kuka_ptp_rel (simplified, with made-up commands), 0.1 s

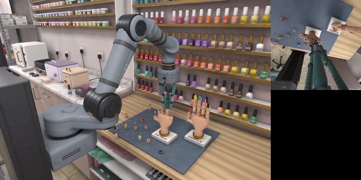R joints 53 -51 24 97 -17 66 -81, 533 -141 202, 5 1 -100, 87 -49 4, 21. Torso joints 762. Base. Camera -187 -622 620, 67 65 -36, 69 -72 -2

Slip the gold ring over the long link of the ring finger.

PTP_REL {A1 0.14, A2 -0.16, A3 0.25, A4 0.33, A5 0.24, A6 -0.71, A7 0.24}
GRIP(13.0)
